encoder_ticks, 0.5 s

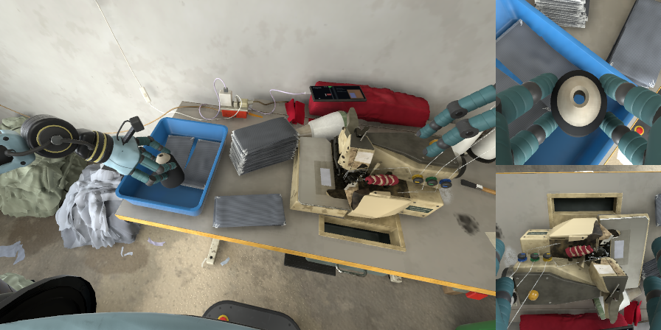R joints 115 64 -85 111 -69 111 141, 398 -267 375, 0 0 -100, 0 100 0, 112, tips 19 -66 131, 19 66 131, -19 66 131, -19 -66 131. L joints 75 101 -91 129 -77 39 -123, 410 282 175, 42 -49 -76, -77 -64 0, 30, tips 18 23 130, 19 -23 130, -19 -24 130, -19 25 130. Torso joints 676. Camera 125 15 618, 58 12 -80, 20 -98 0
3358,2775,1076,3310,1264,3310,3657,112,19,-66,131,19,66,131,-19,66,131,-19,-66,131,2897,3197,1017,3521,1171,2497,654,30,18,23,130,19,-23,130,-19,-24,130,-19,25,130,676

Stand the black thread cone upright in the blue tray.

3358,2776,1076,3311,1264,3310,3657,112,19,-66,131,19,66,131,-19,66,131,-19,-66,131,2892,3210,1011,3513,1188,2497,624,15,19,15,128,19,-10,126,-19,-9,125,-19,8,125,676
